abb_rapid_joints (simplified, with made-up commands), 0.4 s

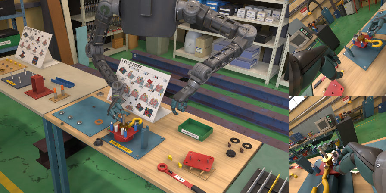R joints -12 26 -45 97 -64 -32 157, 404 -59 73, 50 69 -53, 81 -59 -1, 3, tips 16 34 124, 16 60 125, 7 45 63, -10 43 56. L joints 46 71 -72 111 74 -37 -8, 474 265 215, -1 0 -100, -70 72 1, 26, tips 15 -26 124, 23 -67 125, 6 -67 125, -10 -40 66. Torso joints 604. Base. Camera 1734 375 947, -86 -20 -46, -23 97 2
T_ROB_R: MoveAbsJ [-12.3,26.0,-45.4,97.4,-64.3,-32.4,157.2], v10, fine, tool0;
T_ROB_R: g_MoveTo 3.4;
T_ROB_R: Set_thumb [15.7,34.1,124.1];
T_ROB_R: Set_index [15.6,60.3,125.0];
T_ROB_R: Set_middle [6.7,44.7,62.8];
T_ROB_R: Set_ring [-10.2,43.4,55.9];
T_ROB_L: MoveAbsJ [45.7,71.0,-71.6,110.6,73.8,-36.5,-8.3], v10, fine, tool0;
T_ROB_L: g_MoveTo 26.2;
T_ROB_L: Set_thumb [14.6,-26.1,124.3];
T_ROB_L: Set_index [23.3,-67.4,125.2];
T_ROB_L: Set_middle [6.4,-67.1,125.1];
T_ROB_L: Set_ring [-10.0,-40.3,65.9];
Set_torso [604.1];
Set_base [0.0,0.0,0.0];

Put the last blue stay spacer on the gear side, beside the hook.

T_ROB_R: MoveAbsJ [-12.3,25.9,-45.4,97.3,-64.3,-32.4,157.3], v10, fine, tool0;
T_ROB_R: g_MoveTo 7.4;
T_ROB_R: Set_thumb [15.5,30.4,124.2];
T_ROB_R: Set_index [15.0,63.5,125.1];
T_ROB_R: Set_middle [6.6,44.7,63.6];
T_ROB_R: Set_ring [-10.2,43.5,55.9];
T_ROB_L: g_MoveTo 26.3;
T_ROB_L: Set_thumb [14.5,-26.2,124.3];
T_ROB_L: Set_middle [6.5,-67.1,125.1];
T_ROB_L: Set_ring [-10.0,-40.2,65.9];
Set_base [0.0,0.1,0.0];
